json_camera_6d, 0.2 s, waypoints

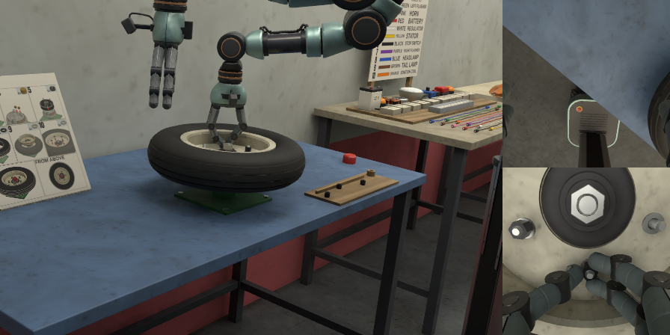R -66 -68 1677, -9 96 27, -97 -2 -24, 2, tips 0 -11 145, 12 10 146, -12 7 145. L -157 -136 1221, -9 96 27, -1 -27 96, 126, tips 0 75 145, 12 -74 147, -12 -74 147. Base. Camera 528, 9 -96 -27
{"right": {"position": [-0.066, -0.068, 1.677], "rotation": [0.223, 0.287, -0.932, -0.971, -0.021, -0.239], "gripper": 0.002, "thumb": [0.000, -0.011, 0.145], "index": [0.012, 0.010, 0.146], "middle": [-0.012, 0.007, 0.145]}, "left": {"position": [-0.157, -0.136, 1.221], "rotation": [-0.996, -0.083, -0.031, -0.007, -0.270, 0.963], "gripper": 0.126, "thumb": [0.000, 0.075, 0.145], "index": [0.012, -0.074, 0.147], "middle": [-0.012, -0.074, 0.147]}, "base": [0.000, 0.000, 0.000]}

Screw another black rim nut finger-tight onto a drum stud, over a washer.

{"right": {"position": [-0.069, -0.069, 1.676], "rotation": [0.262, 0.286, -0.922, -0.961, -0.014, -0.277], "gripper": 0.000, "thumb": [0.000, -0.004, 0.142], "index": [0.012, 0.004, 0.144], "middle": [-0.012, 0.007, 0.145]}, "left": {"position": [-0.157, -0.136, 1.221], "rotation": [-0.996, -0.082, -0.031, -0.007, -0.271, 0.963], "gripper": 0.126, "thumb": [0.000, 0.075, 0.145], "index": [0.012, -0.074, 0.147], "middle": [-0.012, -0.074, 0.147]}, "base": [0.000, 0.000, 0.000]}
